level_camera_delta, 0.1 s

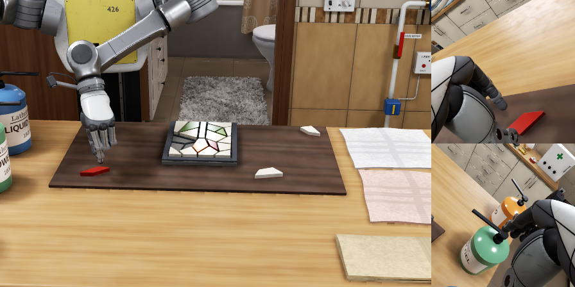R -527 412 1431, 0 100 0, 13 0 -99, 104, tips 9 -10 133, 25 112 135, 7 113 135, -11 113 131. L -276 671 1338, 1 100 1, -43 0 90, 17, tips 15 -27 134, 16 -74 135, 6 -47 80, -11 -43 71. Base. Camera 733, 1 43 90, 100 -1 0

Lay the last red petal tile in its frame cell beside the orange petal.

R501500500 L492507496499503502501t500501500i499500500m500500500r500500500 B500500500
